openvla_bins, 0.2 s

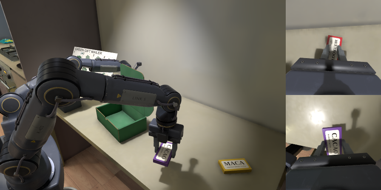R 82 207 700, 2 89 46, 91 17 -38, 54. L 4 -62 1342, 53 51 68, 59 36 -72, 25. Base. Camera 599, -2 -89 -46

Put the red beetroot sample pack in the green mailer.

115 101 136 128 140 134 119 125 131 127 127 127 129 59 128 128 128
